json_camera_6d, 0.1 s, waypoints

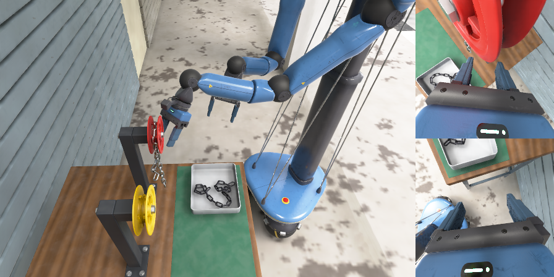R 56 -97 1139, -27 88 39, -96 -25 -9, 94. L -150 2 925, -42 87 26, -72 -50 48, 50. Camera 930, 0 -70 -72
{"right": {"position": [0.056, -0.097, 1.139], "rotation": [-0.024, 0.402, -0.916, -0.964, -0.252, -0.086], "gripper": 0.094}, "left": {"position": [-0.150, 0.002, 0.925], "rotation": [-0.548, -0.014, -0.836, -0.721, -0.498, 0.481], "gripper": 0.050}}

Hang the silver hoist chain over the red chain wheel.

{"right": {"position": [0.056, -0.097, 1.139], "rotation": [-0.024, 0.401, -0.916, -0.964, -0.252, -0.086], "gripper": 0.094}, "left": {"position": [-0.110, -0.020, 0.946], "rotation": [-0.548, -0.014, -0.836, -0.721, -0.498, 0.481], "gripper": 0.050}}
